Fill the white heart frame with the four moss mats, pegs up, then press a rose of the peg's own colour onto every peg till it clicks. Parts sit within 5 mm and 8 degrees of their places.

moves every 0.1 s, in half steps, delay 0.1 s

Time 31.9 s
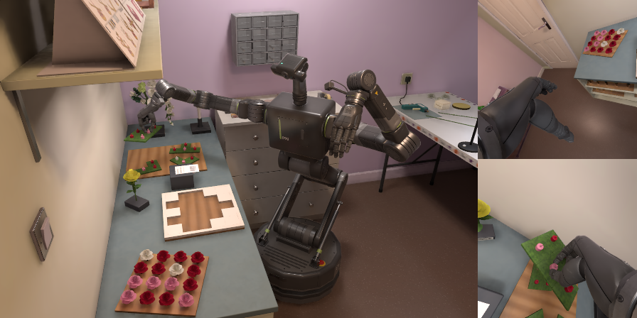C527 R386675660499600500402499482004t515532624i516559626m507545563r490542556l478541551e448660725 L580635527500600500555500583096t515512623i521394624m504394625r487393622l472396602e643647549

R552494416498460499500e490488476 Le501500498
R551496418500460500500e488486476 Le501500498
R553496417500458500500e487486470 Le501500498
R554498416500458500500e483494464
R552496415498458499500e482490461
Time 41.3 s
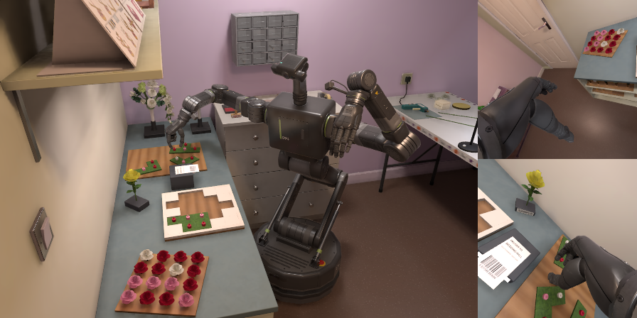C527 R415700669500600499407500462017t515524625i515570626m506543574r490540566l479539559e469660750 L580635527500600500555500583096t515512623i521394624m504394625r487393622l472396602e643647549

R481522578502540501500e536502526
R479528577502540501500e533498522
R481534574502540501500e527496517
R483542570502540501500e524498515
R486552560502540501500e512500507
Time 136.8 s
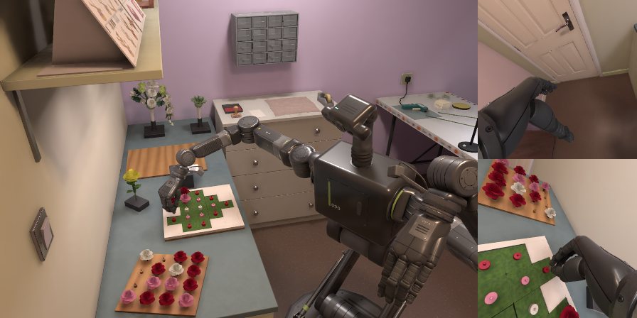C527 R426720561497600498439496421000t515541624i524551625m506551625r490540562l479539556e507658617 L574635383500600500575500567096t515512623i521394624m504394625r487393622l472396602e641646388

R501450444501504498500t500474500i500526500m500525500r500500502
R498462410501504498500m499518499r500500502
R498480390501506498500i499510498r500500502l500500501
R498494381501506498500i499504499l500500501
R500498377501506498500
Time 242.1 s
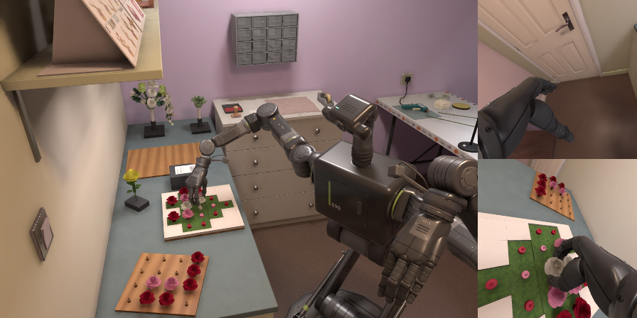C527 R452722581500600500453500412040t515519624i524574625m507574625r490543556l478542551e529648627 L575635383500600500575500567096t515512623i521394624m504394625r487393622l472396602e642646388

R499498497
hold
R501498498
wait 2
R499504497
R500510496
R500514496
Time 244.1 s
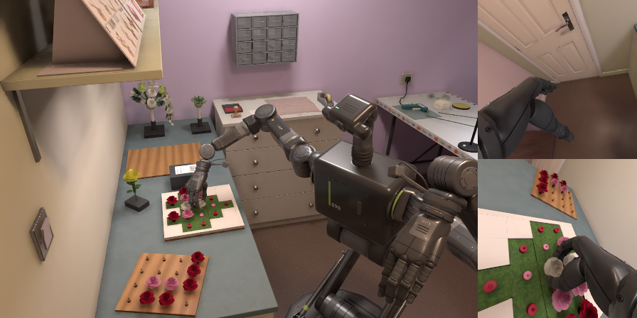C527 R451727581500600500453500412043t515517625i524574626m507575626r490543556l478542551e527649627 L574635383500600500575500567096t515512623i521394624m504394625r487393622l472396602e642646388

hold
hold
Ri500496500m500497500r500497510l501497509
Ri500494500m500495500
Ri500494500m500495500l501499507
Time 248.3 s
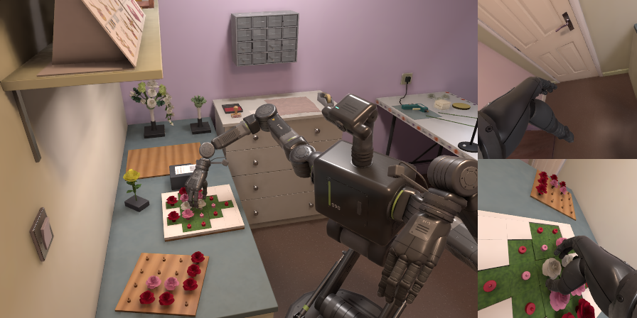C527 R451725581500600500453500412058t515509624i523583625m506582625r490540564l479540558e528649627 L574635383500600500575500567096t515512623i521394624m504394625r487393622l472396602e642646388

Rr500500502l500499501
R501488498i500497500
R501470498
R498450487
R493432467500502500500
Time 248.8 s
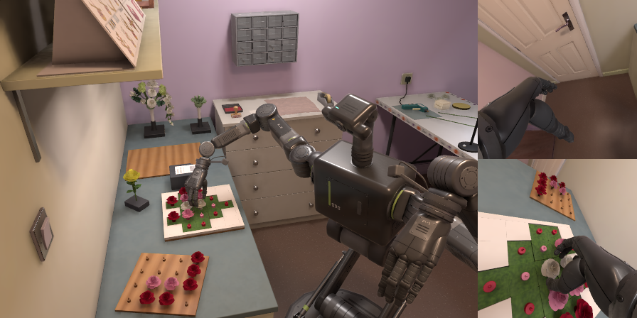C527 R451723581500600500453500412053t515513624i523581625m506581625r490540566l478539559e528648627 L574635383500600500575500567096t515512623i521394624m504394625r487393622l472396602e642646388

R487440436500506500500
R480464406500508500500
R474490387500508500500
R471498380500508500500
R473500381498508499500
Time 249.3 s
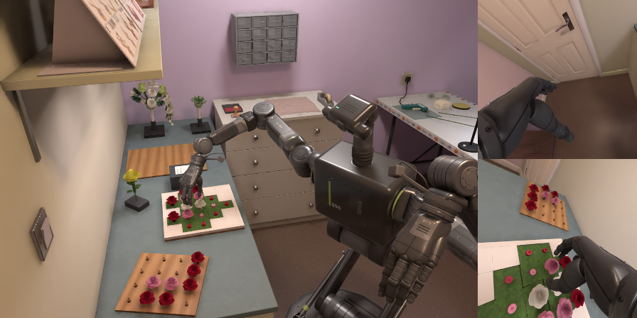C527 R447712564500600500449500414053t515513624i523581625m506581625r490540566l478539559e522645624 L575635383500600500575500567096t515512623i521394624m504394625r487393622l472396602e642646388

R475498382498508499500
R475498385500508500500
R474498384499508502500
R472498383499508502500
R474498384499508502500
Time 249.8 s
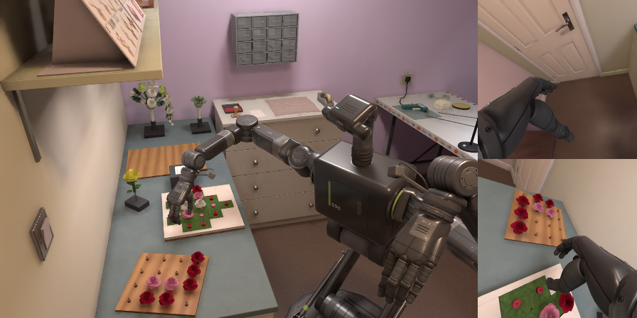C527 R441712537501600500444501417053t515513624i523581625m506581625r490540566l478539559e503657613 L574635382500600500575500567096t515512623i521394624m504394625r487393622l472396602e642646388

R474496384500508500500
R474496384500508500500
R474496387499508502500e444552397
R475498385499508502500e451540392
R475496385501508503500e457530386
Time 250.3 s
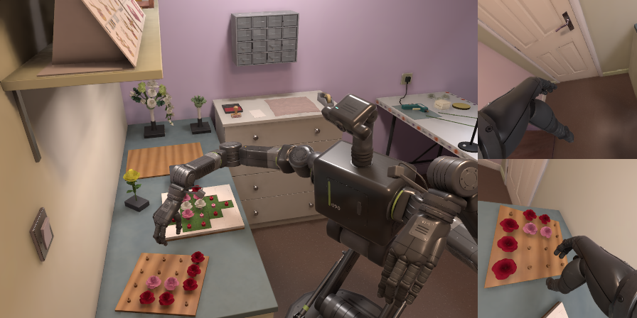C527 R433712508501600500438500421053t515513624i523581625m506581625r490540566l478539559e486676591 L574635382500600500575500567096t515512623i521394624m504394625r487393622l472396602e642646388

R476498383501508503500e464524381
R475498385499508502500
R474498387499508502500
R474502388499508502500
R475510389499506502500
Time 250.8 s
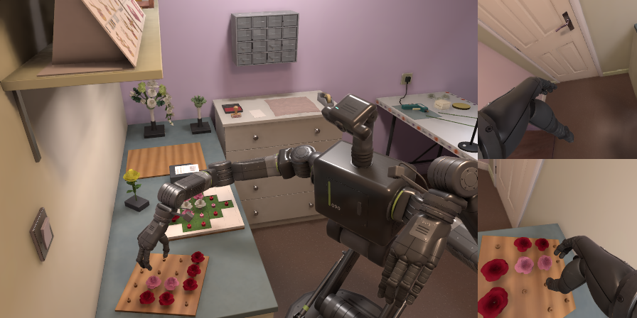C527 R425712476500600500432500426053t515513624i523581625m506581625r490540566l478539559e477681562 L574635382500600500575500567096t515512623i521394624m504394625r487393622l472396602e642646388

R480524410500506500500
R488540446
R494540481
R498524499499502502500
hold
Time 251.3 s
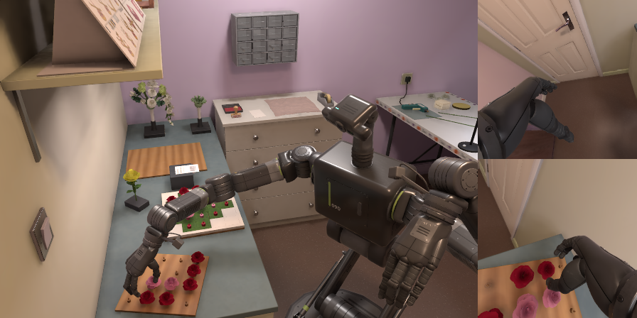C527 R421719457501600501430501429053t515513624i523581625m506581625r490540566l478539559e478683541 L575635382500600500575499567096t515512623i521394624m504394625r487393622l472396602e642646388

R501498503499500502500
hold
R501500503
R501512503
R498528504
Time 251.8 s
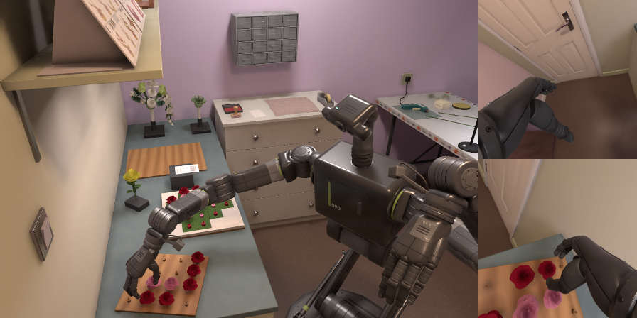C527 R421720457500600500429500429053t515513624i523581625m506581625r490540566l478539559e478683542 L575635382500600500575500567096t515512623i521394624m504394625r487393622l472396602e642646388

R498538504
R499538502
R502532501
R501522503
R501510503
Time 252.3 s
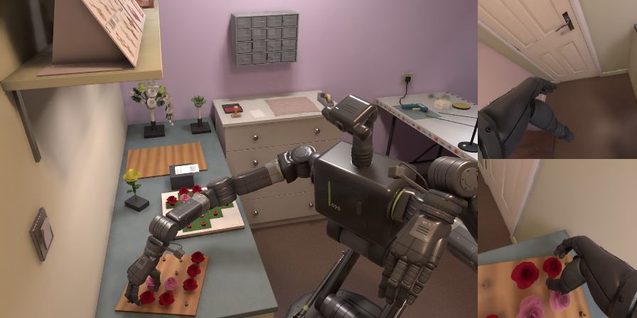C527 R420727457500600500429500429053t515513624i523581625m506581625r490540566l478539559e479687541 L574635382500600500575500567096t515512623i521394624m504394625r487393622l472396602e642646388

hold
hold
Rt500503500i500497500m500498500
Rt500505500i500495500m500495500
hold
Rt500504500i500495500m500495500
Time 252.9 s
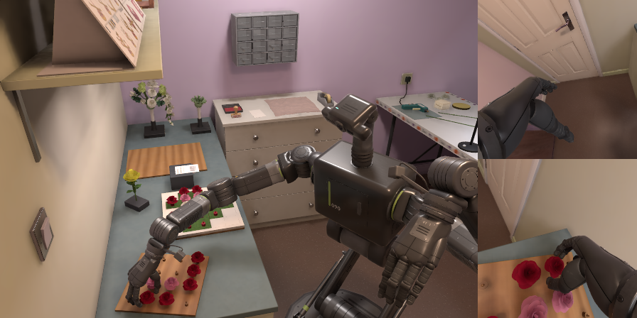C527 R420730458500600500429500429048t515515624i523578625m506579625r490540566l478539559e479688542 L574635382500600500575500567096t515512623i521394624m504394625r487393622l472396602e642646388

Rt500499500m500496500
Ri500501500m500501500
Rt500507500i500499500m500499500r500500499
Rt501514498i500495499m500495498r500500497l501500498
Rt501517497i499492499m500492498
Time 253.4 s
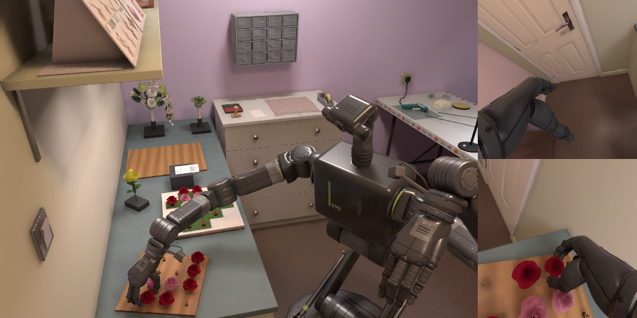C527 R420730458500600500429500429044t515516624i524576625m506576625r490540566l478539559e479688542 L574635382500600500575500567096t515512623i521394624m504394625r487393622l472396602e642646388

Ri499492499m500491498r500500497l501501497
Rt501516497i499490499m500490498r500500497
Rr500500497l500500498
Rr500500497l500500498
Rr500500497l500500498
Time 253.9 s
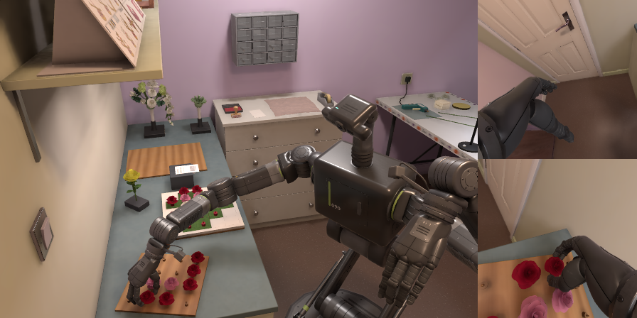C527 R420730458500600500429500429040t515519624i524574625m506575625r490540561l479540555e479688542 L575635382500600500575500567096t515512623i521394624m504394625r487393622l472396602e642646388

hold
Rr500501498l500501498
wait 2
Rr499501499l500501499
hold
R502500505
Rr500501499l500500499
hold
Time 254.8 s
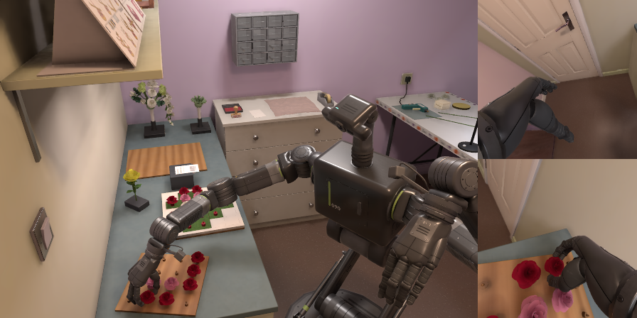C527 R420730458500600500429500429040t515519624i524574625m506575625r490542557l478542552e479688542 L575635382500600500575500567096t515512623i521394624m504394625r487393622l472396602e642646388

hold
R501480503e495486502
R501458503
R502424508500498500500
R506406519500496500500
R513422552500494500500
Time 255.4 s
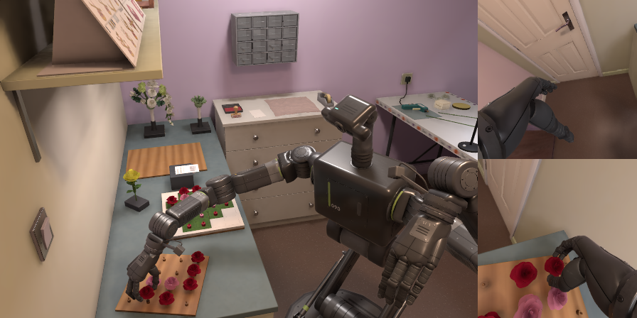C527 R420723458500600500429500429040t515519624i524574626m506575625r490542556l478542551e478684543 L574635382500600500575500567096t515512623i521394624m504394625r487393622l472396602e642646388

R522454586500492500500
R526484613500490500500
R527494619498490499500
R529500620499490497500e520490624
R530498618501490498500
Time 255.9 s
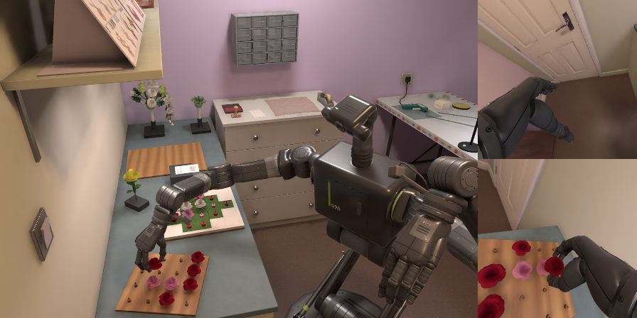C527 R425712479499600500434499425040t515519624i524574626m506575625r490542556l478542551e478682565 L574635382500600500575500567096t515512623i521394624m504394625r487393622l472396602e642646388

R530498618501488498500
R530498618500488500500
R530500618500490500500
R530500618500490500500
R528498617499490497500
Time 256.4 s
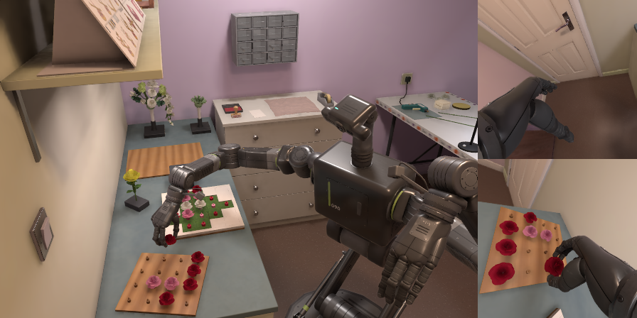C527 R432712505499600500441499419040t515519624i524574626m506575625r490542556l478542551e487675594 L574635382500600500575500567096t515512623i521394624m504394625r487393622l472396602e641646388

R529498615499490497500
R529498615501490498500
R529500615500490500500
R527514607500490500500e564434546
R524534595500492500500
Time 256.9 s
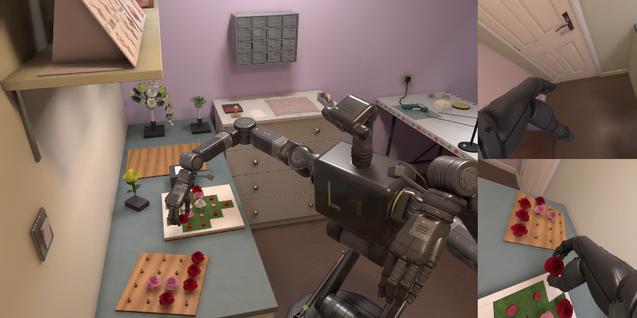C527 R440712537500600500449499414040t515519624i524574626m506575625r490542556l478542551e504655614 L574635382500600500575500567096t515512623i521394624m504394625r487393622l472396602e641646388

R515548558501494498500
R506550526501496498500
R503536504
hold
R501500498
